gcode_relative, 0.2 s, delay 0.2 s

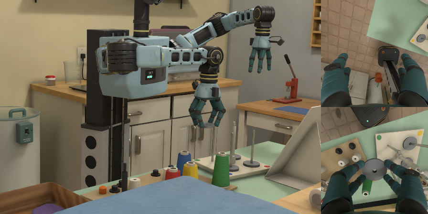R 433 -188 174, 0 -1 -100, 53 85 -1, 41, tips 19 -28 131, 19 29 131, -19 29 131, -19 -29 131. L 449 299 316, 0 0 -100, 0 -100 0, 112, tips 19 66 131, 19 -66 131, -19 -66 131, -19 66 131. Base. Camera 1076 -1655 524, -48 86 -19, 87 49 3

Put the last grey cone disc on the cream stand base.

T1 G91 G1 X0.1 Y6.4 Z-2.8 A-0.1 B0.0 C0.6 S26.1
T2 G91 G1 X0.0 Y0.4 Z-0.1
